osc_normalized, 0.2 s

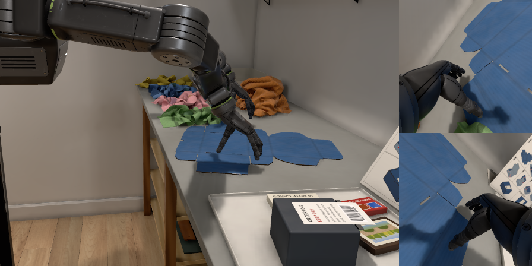R 561 -81 41, -8 2 -100, 95 -30 -9, 81, tips 13 -10 103, 18 89 104, 3 90 105, -11 90 102, -24 88 86. L 670 287 51, -9 2 -100, -95 30 10, 81, tips 13 10 103, 18 -89 104, 3 -90 105, -11 -90 102, -24 -88 86. Base. Camera 240 -1046 390, 21 94 -28, 98 -21 3

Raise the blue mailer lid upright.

[0.000, 0.000, 0.000, 0.000, 0.000, 0.000, -1.00, 0.000, 0.000, 0.000, 0.000, 0.000, 0.000, 0.000, 0.000, 0.000, 0.000, 0.000, 0.000, 0.000, 0.000, 0.000, 0.008, -0.005, -0.021, 0.000, 0.000, 0.000, -1.00, 0.000, 0.000, 0.000, 0.000, 0.000, 0.000, 0.000, 0.000, 0.000, 0.000, 0.000, 0.000, 0.000, 0.000, 0.000, 0.000, 0.000, 0.000]
